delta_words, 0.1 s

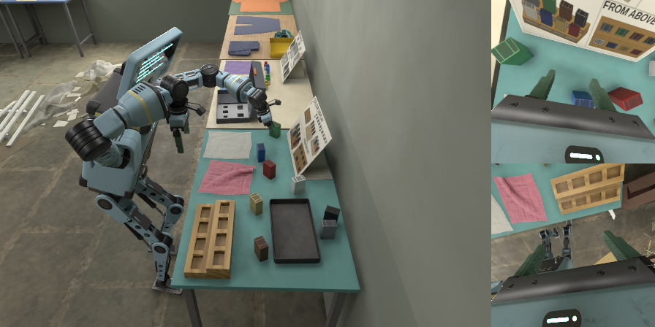R -239 711 987, 1 100 0, -4 0 -100, 110. L 128 1016 1492, 39 92 2, 4 0 -100, 66. Base. Camera 1975, -1 64 77, 100 2 0

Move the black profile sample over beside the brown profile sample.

R right 1 down 1 near 2 tipaway 0 L right 1 near 1 tipaway 0 B553477436
